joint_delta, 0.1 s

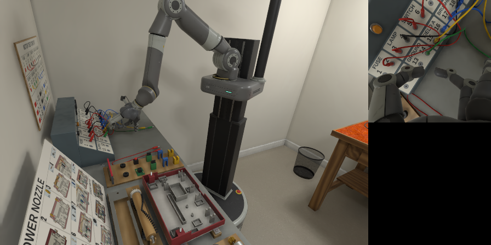R joints 30 51 3 119 46 -38 121, 545 -351 113, 37 -54 -76, -93 -13 -36, 20, tips 0 -23 158, 30 124 157, 0 20 160, -30 125 157. Torso joints 922. Base. Camera 1078 494 609, -73 -54 -43, -62 79 6

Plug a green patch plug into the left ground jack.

R498448502550503505497499t500501500i500501499m500500501r500499500
